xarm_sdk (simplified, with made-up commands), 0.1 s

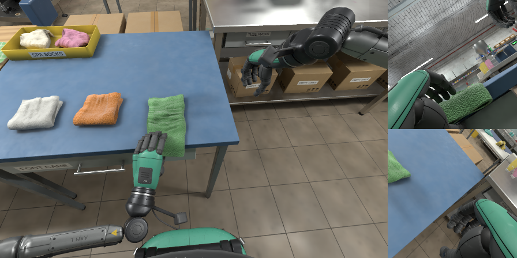R 512 -207 921, 0 0 -100, 94 35 0, 32, tips 15 23 124, 21 70 125, 4 70 125, -13 70 121, -28 72 109. L 406 60 799, 86 -18 -49, -48 9 -87, 49, tips 15 -15 124, 21 -80 126, 4 -79 125, -13 -79 122, -27 -81 109. Base. Head -5 47. Camera 140 -6 1265, 57 -5 -82, -8 -100 1
right.set_servo_cartesian([512.3, -207.3, 920.6, -179.8, 0.1, 110.5])
right.set_gripper_position(280)
right.move_thumb(15.2, 23.2, 124.4)
right.move_index(20.8, 69.7, 125.2)
right.move_middle(3.8, 69.9, 125.1)
right.move_ring(-12.8, 70.3, 121.3)
right.move_little(-27.6, 72.3, 109.0)
left.set_servo_cartesian([405.7, 60.0, 798.7, -119.0, -0.7, -101.5])
left.set_gripper_position(438)
left.move_thumb(14.8, -15.0, 124.3)
left.move_index(20.7, -80.4, 125.7)
left.move_middle(4.2, -78.7, 125.1)
left.move_ring(-12.6, -78.6, 121.6)
left.move_little(-27.4, -81.5, 109.5)
base.move(0.0, 0.0, 0.0)
head.move(-4.6, 47.0)

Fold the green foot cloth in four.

right.set_servo_cartesian([512.4, -207.3, 920.5, -179.8, 0.1, 110.5])
right.set_gripper_position(279)
right.move_thumb(15.5, 22.6, 124.3)
right.move_index(20.8, 69.6, 125.2)
right.move_middle(3.8, 69.8, 125.1)
right.move_ring(-12.9, 70.1, 122.1)
right.move_little(-27.5, 72.4, 108.9)
left.set_servo_cartesian([401.8, 59.3, 801.4, -119.0, -0.7, -101.6])
left.set_gripper_position(369)
left.move_thumb(14.8, -19.0, 124.3)
left.move_index(20.7, -75.4, 125.7)
left.move_middle(4.2, -73.7, 125.1)
left.move_ring(-12.6, -73.7, 121.6)
left.move_little(-27.4, -77.5, 109.5)
